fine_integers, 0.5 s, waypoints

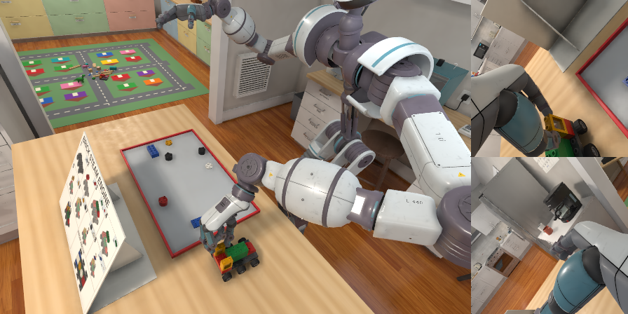R 628 -411 457, 53 81 -25, 82 -57 -9, 119, tips 21 -14 152, 30 130 154, 6 130 155. L 632 396 92, -3 32 -95, -97 -23 -5, 14, tips 21 -34 153, 23 -82 155, 9 -56 78. Base. Camera 765 741 783, -29 -68 -67, -95 30 10
62848,-41138,45658,-18731,-9053,-13882,11900,2132,-1359,15191,2994,12959,15360,576,13027,15451,63212,39625,9202,-22719,17822,3274,1441,2068,-3416,15292,2295,-8188,15469,882,-5607,7830,0,0,0

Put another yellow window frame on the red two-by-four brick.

62848,-41115,45685,-18731,-9055,-13883,11900,2125,-1353,15192,2996,12954,15362,572,13023,15453,63200,39615,9413,-22718,17830,3293,2213,2023,-2693,15295,2182,-8947,15462,882,-5507,8130,-10,0,3
